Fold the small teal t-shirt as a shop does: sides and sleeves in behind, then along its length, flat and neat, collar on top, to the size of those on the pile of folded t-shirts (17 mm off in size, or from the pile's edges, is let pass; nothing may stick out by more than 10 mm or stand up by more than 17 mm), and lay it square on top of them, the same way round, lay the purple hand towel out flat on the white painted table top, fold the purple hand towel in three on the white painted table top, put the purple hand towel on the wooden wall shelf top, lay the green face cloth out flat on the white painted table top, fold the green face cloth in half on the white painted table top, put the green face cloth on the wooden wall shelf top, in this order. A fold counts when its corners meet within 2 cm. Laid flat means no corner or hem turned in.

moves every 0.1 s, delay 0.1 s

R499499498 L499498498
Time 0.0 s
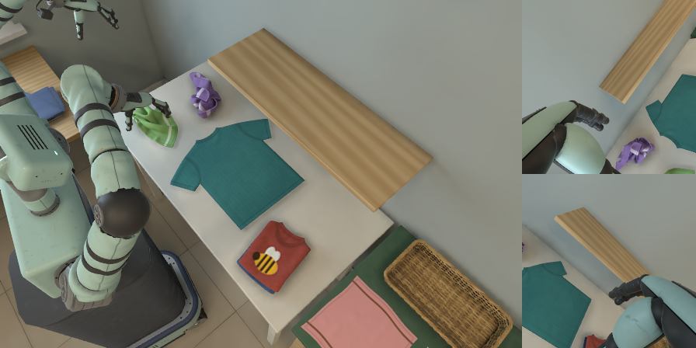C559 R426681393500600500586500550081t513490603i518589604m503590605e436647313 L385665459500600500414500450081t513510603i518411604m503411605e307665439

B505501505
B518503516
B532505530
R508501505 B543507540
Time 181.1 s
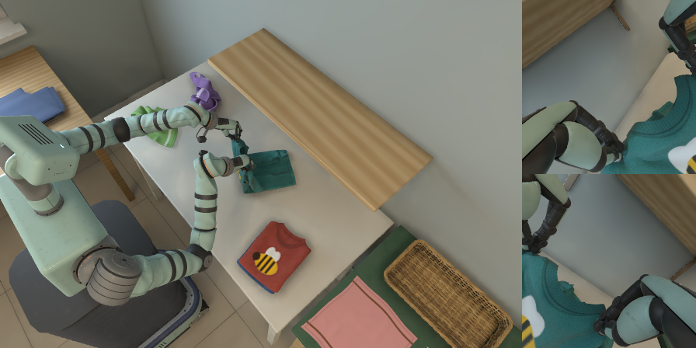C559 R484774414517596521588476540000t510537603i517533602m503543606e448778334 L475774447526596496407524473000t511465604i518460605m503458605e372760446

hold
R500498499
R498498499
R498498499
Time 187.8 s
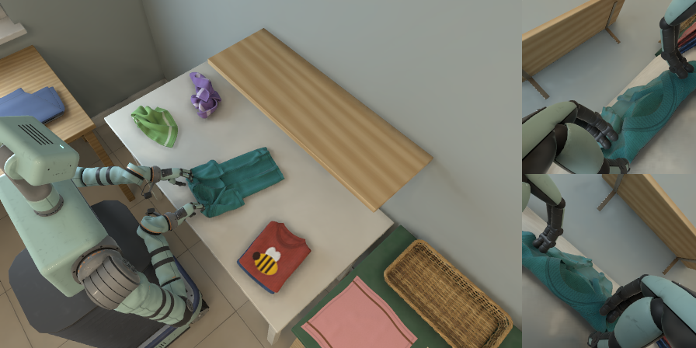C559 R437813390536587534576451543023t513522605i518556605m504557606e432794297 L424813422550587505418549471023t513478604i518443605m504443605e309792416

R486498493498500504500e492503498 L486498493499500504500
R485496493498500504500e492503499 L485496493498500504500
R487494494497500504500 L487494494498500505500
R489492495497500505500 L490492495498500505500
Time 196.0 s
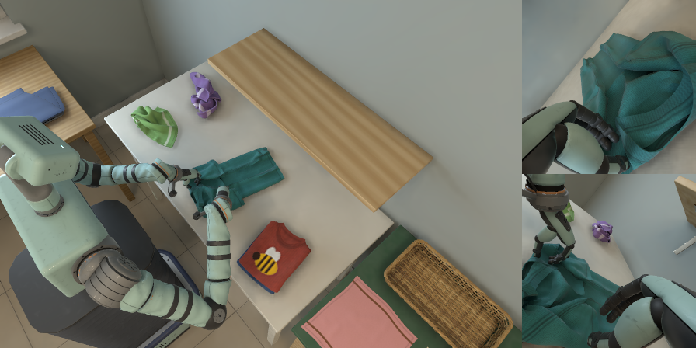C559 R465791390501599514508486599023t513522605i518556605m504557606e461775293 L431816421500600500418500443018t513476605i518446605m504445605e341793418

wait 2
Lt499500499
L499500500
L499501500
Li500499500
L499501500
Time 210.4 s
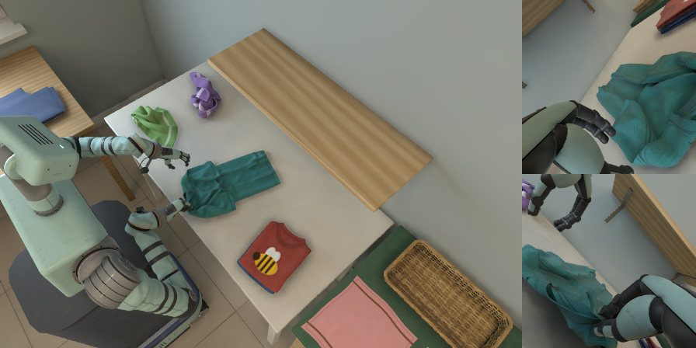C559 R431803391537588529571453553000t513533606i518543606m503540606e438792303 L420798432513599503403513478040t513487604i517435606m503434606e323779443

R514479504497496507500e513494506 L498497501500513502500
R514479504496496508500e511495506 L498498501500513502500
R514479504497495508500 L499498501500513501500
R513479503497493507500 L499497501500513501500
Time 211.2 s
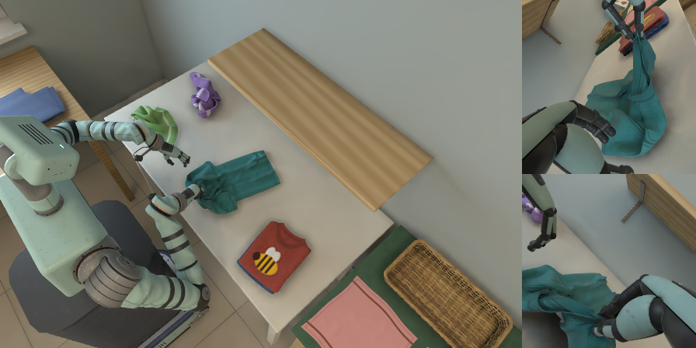C559 R443787395511596524566475571000t513533606i518543606m503540606e450785308 L418797434508600499402508517040t513487604i517435606m503434606e322768453

R507488501499495504500 L499498500500507501500
R503493499
L499498499500501500500
hold
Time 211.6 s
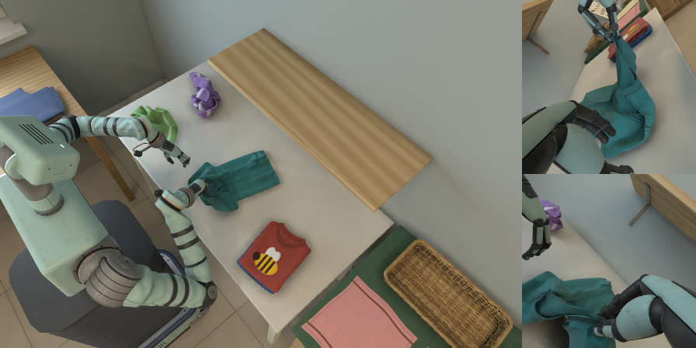C559 R445783395505597523563479575000t513533606i518543606m503540606e453783308 L418797434507600498404507526040t513487604i517435606m503434606e322767454

hold
hold
hold
hold
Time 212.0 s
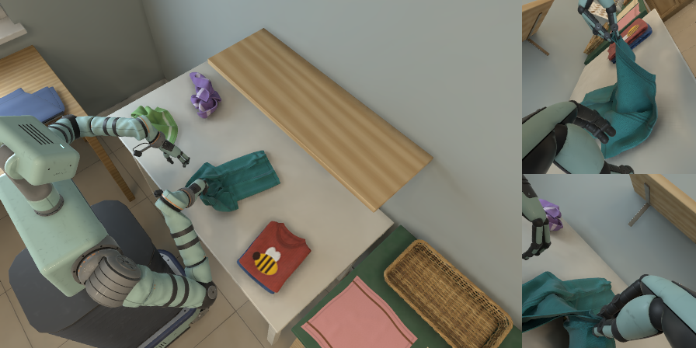C559 R445783395505597523563479575000t513533606i518543606m503540606e453783308 L418797434507600498404507526040t513487604i517435606m503434606e322767454

hold
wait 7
L499498496499497499500t500502500i500498500m500498500
L498496492498493498500
L498495488497489497500
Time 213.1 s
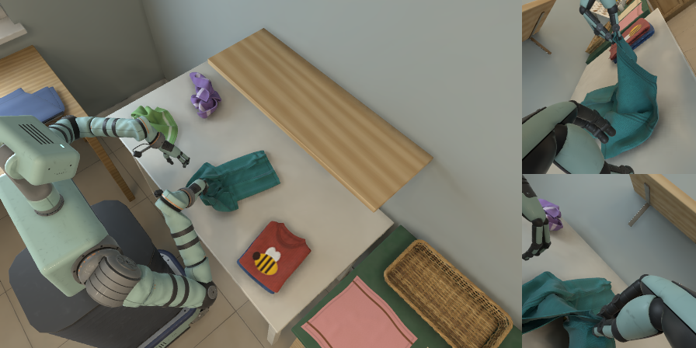C559 R445783395505597523563479575000t513533606i518543606m503540606e453783308 L418796433509600497403509521042t513488604i517434606m503433606e321768453

L498495485496487495500
L498496482495485494500
L498496482494484494500
L500497481494484495500
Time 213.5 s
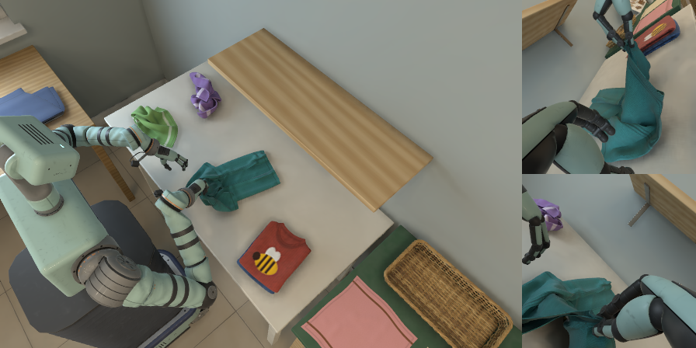C559 R445783395505597523563479575000t513533606i518543606m503540606e453783308 L418795426518598492402518497044t513488604i517433606m503432606e318775446

L501498481495485495500
L501499480496485494500
L501499480496484494500
L502500478497484493500
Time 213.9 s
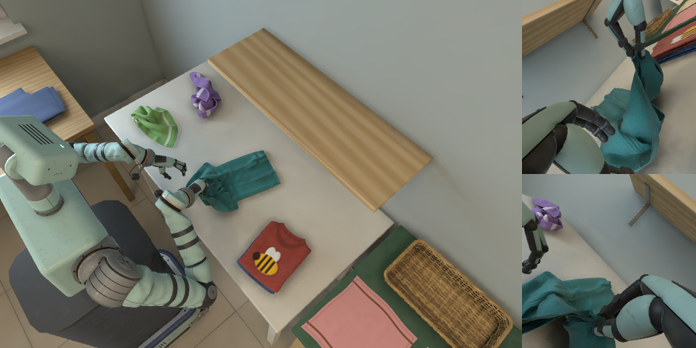C559 R445783395505597523563479575000t513533606i518543606m503540606e453783308 L419795417528595490407525473044t513488604i517433606m503432606e318786432

L504502477499485493500
L505504478499485493500
L506505480499486493500
L507507485500491496500
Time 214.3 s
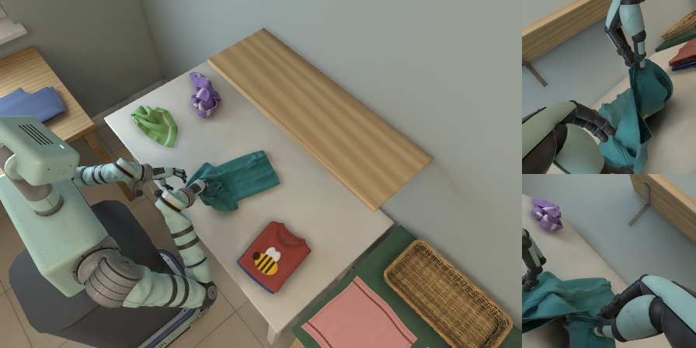C559 R445783395505597523563479575000t513533606i518543606m503540606e453783308 L421796408540592496419533452044t513488604i517433606m503432606e319795412

L508509489
L507510493
L505508496
L502504498
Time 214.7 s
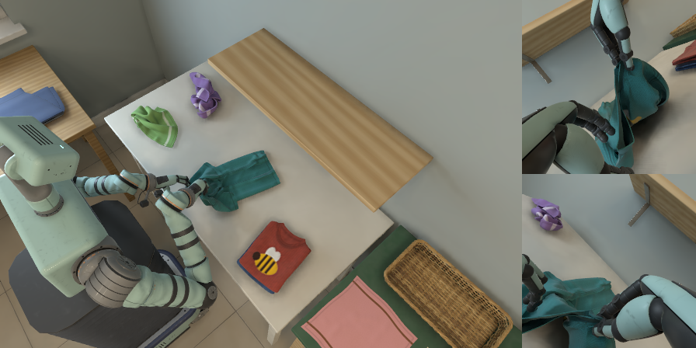C559 R446783395505597523563479575000t513533606i518543606m503540606e453783308 L425801405541591497420534450044t513488604i517433606m503432606e320796408

L500500499
hold
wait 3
L499498501
hold
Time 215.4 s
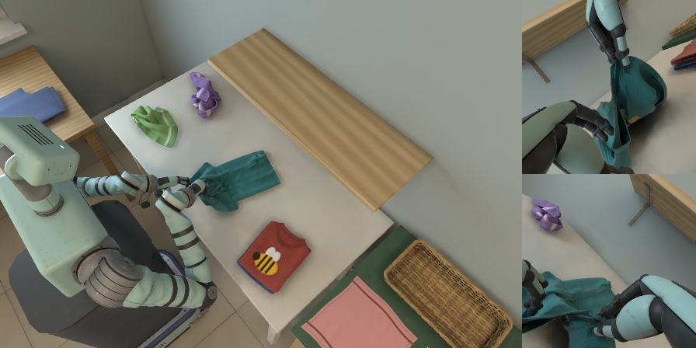C559 R446783395505597523563479575000t513533606i518543606m503540606e453783308 L425801405541591497420534450044t513488604i517433606m503432606e320796408

hold
hold
L500500499t500495500i500505500m500506500
L501500498
L501500497t500495500i500505500m500506500
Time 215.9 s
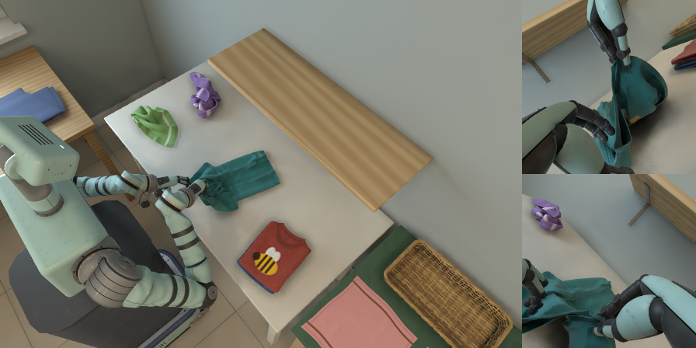C559 R446783395505597523563479575000t513533606i518543606m503540606e453783308 L425801405541591497420534450039t513487604i517435606m503435606e321796408

L502500496t500496500i500506500m500506500
L502500497t500496500i500506500m500506500
L501500498500500499500t500496500i500507500m500506500
L500499498t500496500i500507500m500506500
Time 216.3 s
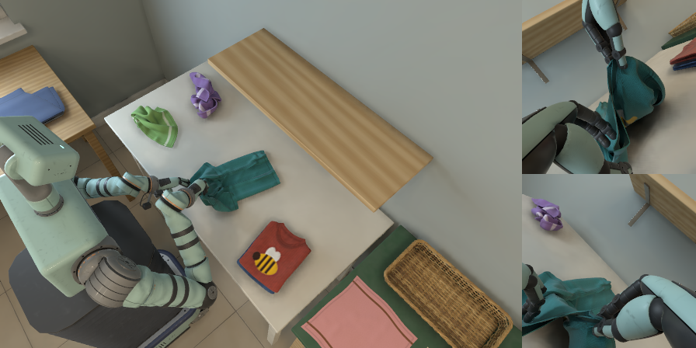C559 R446783395505597523563479575000t513533606i518543606m503540606e453783308 L426802404541591497421534450027t513482604i517442606m503442606e321797407

Lt500496500i500507500m500506500
Lt500496500i500507499m500506499
Lt500496500i500507499m500506499
Lt500496500i500506500m500506500
